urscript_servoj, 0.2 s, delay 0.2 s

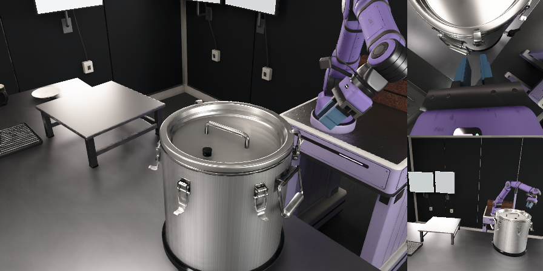R joints -30 33 10 70 -44 78 95, 876 258 423, 42 -44 -79, -73 -69 0, 21. Camera 1640 681 850, -57 -65 -50, -75 66 0
servoj([-0.5284, 0.5692, 0.1672, 1.2221, -0.7621, 1.3557, 1.6513])
rq_move(197)

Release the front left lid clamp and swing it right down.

servoj([-0.4945, 0.5710, 0.1589, 1.2289, -0.7605, 1.3236, 1.6247])
